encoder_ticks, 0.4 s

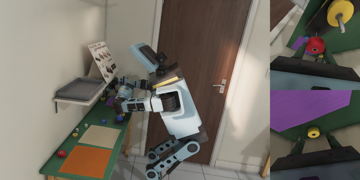R joints 77 50 -40 75 50 -68 21, 663 -472 54, 49 -7 -87, 14 99 0, 72. L joints 101 -9 -85 91 53 -72 37, 417 -234 114, 24 -48 -85, 88 47 -1, 57. Torso joints 369. Base. Camera 162 1384 804, 10 -94 -33, -99 -13 9
2920,2612,1596,2898,2619,1274,2287,72,3193,1948,1086,3082,2647,1234,2469,57,369,0,0,2048

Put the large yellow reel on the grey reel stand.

2920,2612,1596,2898,2619,1274,2287,72,3181,1951,1077,3079,2636,1244,2467,52,369,0,0,2048
